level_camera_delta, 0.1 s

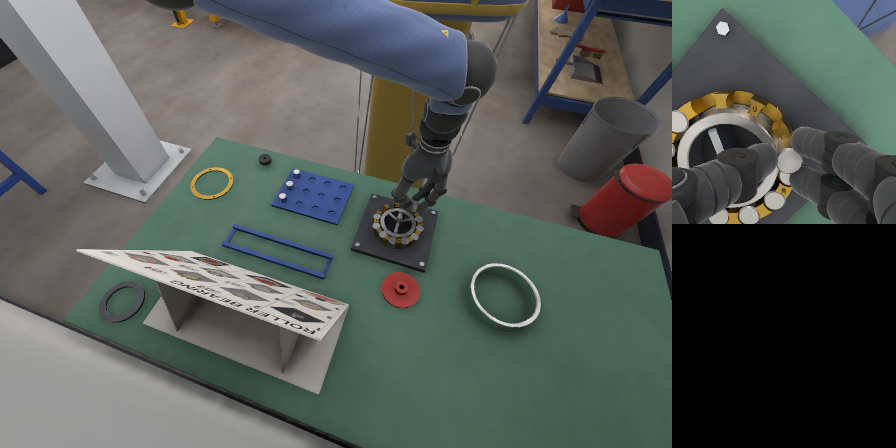R 195 623 489, 0 100 0, 94 0 33, 8, tips 0 -16 177, 15 14 178, -15 15 179. Base. Camera 707, 0 83 56, 100 0 0

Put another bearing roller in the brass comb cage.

R500504500500500500492t500505498i500498499m500495498 B500500500
